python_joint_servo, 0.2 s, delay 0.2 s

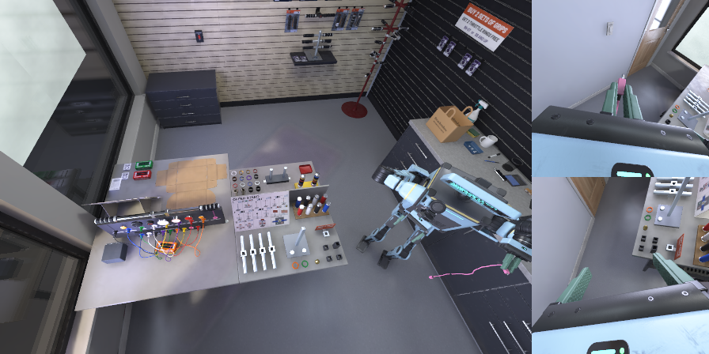R joints 141 39 -88 117 -99 102 -88, 478 -183 477, 63 -20 -75, -31 -95 -1, 108. L joints 153 41 -82 110 -106 90 -112, 490 175 653, 90 0 -44, 1 -100 1, 12. Torso joints 466. Base. Camera 1335 -541 1642, -46 -33 -82, -62 79 3
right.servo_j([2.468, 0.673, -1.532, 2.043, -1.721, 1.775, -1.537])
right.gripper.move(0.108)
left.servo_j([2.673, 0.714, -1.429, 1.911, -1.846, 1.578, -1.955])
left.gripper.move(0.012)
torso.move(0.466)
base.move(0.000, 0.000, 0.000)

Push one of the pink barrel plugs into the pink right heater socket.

right.servo_j([2.465, 0.662, -1.536, 2.031, -1.724, 1.773, -1.539])
left.servo_j([2.667, 0.721, -1.431, 1.908, -1.849, 1.571, -1.962])
left.gripper.move(0.000)
base.move(0.011, 0.009, -0.022)
